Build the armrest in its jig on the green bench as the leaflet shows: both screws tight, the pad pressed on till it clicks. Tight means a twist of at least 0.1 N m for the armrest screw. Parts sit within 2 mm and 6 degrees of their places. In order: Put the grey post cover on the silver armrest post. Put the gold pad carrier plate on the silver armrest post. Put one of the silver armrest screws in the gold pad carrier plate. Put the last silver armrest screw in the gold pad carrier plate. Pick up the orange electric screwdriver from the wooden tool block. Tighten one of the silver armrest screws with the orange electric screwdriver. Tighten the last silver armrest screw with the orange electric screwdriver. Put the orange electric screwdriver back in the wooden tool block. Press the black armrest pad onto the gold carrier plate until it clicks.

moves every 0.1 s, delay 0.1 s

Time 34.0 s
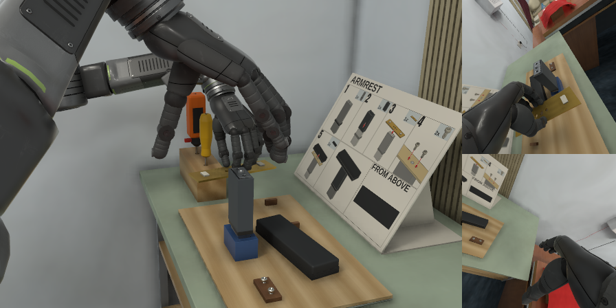C520 R495544377500600500600500507096t515488623i521606624m504606625r487607622l472604602e453533307 L500594497501600500442501582028t514471624i522430625m505426626r488433622l473431609e413557509

L500472497500481500500
L501473493500481500500
L501475489500481499500
L501477485500481499500
L501479482500481500500
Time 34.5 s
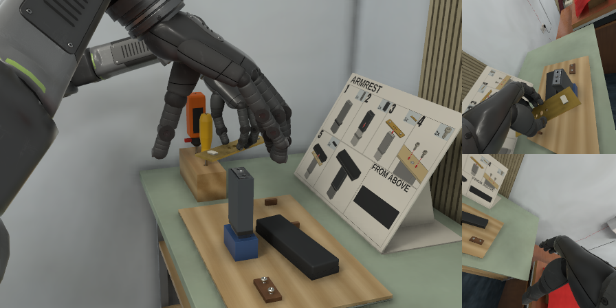C520 R495544377500600500600500507096t515488623i521606624m504606625r487607622l472604602e453533307 L501581495502600500418501557028t514471624i522430625m505426626r488433622l473431609e407553513

L502483480500481500500
L502485477500481499500e501490499
L502488475500481499500
L502489474500481499500
L502493474500481500500
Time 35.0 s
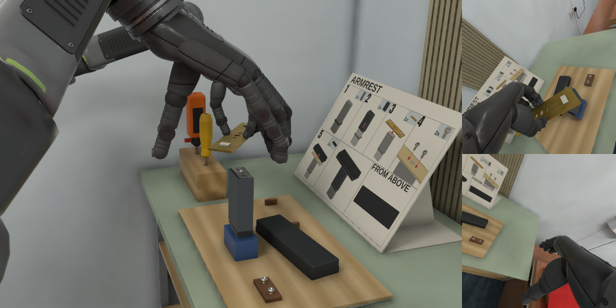C520 R495544377500600500600500507096t515488623i521606624m504606625r487607622l472604602e453532307 L502573484502600501403502522028t514471624i522430625m505426626r488433622l473431609e408548512

L502496474500480500500
L502500474500480500500
L502503474500481499500
L501508478501481499500
L500514483501482499500
